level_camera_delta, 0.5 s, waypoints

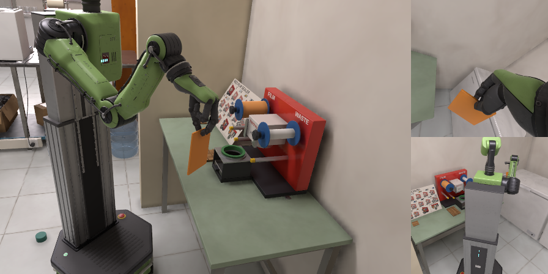R 17 323 693, 3 98 -19, 91 -11 -40, 0, tips 14 40 124, 23 54 126, 5 54 125, -10 43 56. Base. Camera 775, 3 44 90, 100 -8 0

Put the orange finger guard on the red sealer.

R502500501500500500501t501520492i497487494m500488493r500500500 B500500631
